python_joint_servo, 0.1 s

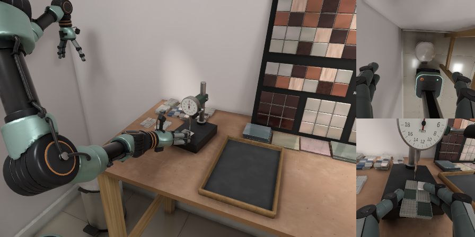R joints -29 32 100 117 24 0, 468 -466 57, 90 -31 -29, -27 -95 17, 39, tips 0 -30 146, 12 21 145, -12 32 147. L joints 58 0 58 0 -115 90, 657 237 240, 0 0 -100, 0 -100 0, 126, tips 0 75 145, 12 -74 147, -12 -74 147. Torso joints 763. Camera -250 -782 544, 80 37 -47, 42 -91 0
right.servo_j([-0.498, 0.555, 1.750, 2.040, 0.413, 0.005])
right.gripper.move(0.039)
right.move_thumb(0.000, -0.030, 0.146)
right.move_index(0.012, 0.021, 0.145)
right.move_middle(-0.012, 0.032, 0.147)
left.servo_j([1.009, -0.001, 1.006, -0.002, -2.015, 1.570])
left.gripper.move(0.126)
left.move_thumb(0.000, 0.075, 0.145)
left.move_index(0.012, -0.074, 0.147)
left.move_middle(-0.012, -0.074, 0.147)
torso.move(0.763)

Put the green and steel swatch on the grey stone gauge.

right.servo_j([-0.513, 0.573, 1.773, 2.101, 0.425, -0.062])
right.gripper.move(0.046)
right.move_thumb(0.000, -0.033, 0.146)
right.move_index(0.012, 0.026, 0.145)
right.move_middle(-0.012, 0.036, 0.147)
